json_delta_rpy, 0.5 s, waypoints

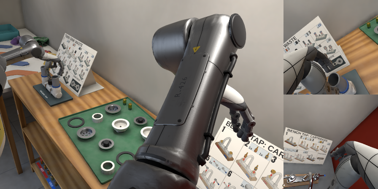R 668 -140 489, 0 0 -100, 100 0 0, 104, tips 9 -10 133, 25 112 135, 7 113 135, -11 113 131. L 154 801 165, 0 0 -100, -78 -63 0, 47, tips 13 -19 134, 26 -83 135, 7 -82 135, -11 -44 70. Base. Camera 432 -558 843, 14 85 -51, 99 -14 5

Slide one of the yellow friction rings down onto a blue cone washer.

{"right": {"position": {"x": 0.0, "y": 0.1, "z": 0.1}}, "left": {"position": {"x": 10.2, "y": -1.4, "z": 19.7}, "grip": 0.39, "thumb": {"thumb_x": 1.0, "thumb_y": -5.2, "thumb_z": -0.1}, "index": {"index_x": 0.1, "index_y": 4.9, "index_z": -0.1}, "middle": {"middle_x": 0.0, "middle_y": 4.8, "middle_z": 0.0}, "ring": {"ring_x": 0.0, "ring_y": 0.3, "ring_z": 0.4}}, "base": {"forward": 0.0, "left": 0.0, "turn_left": -0.1}}
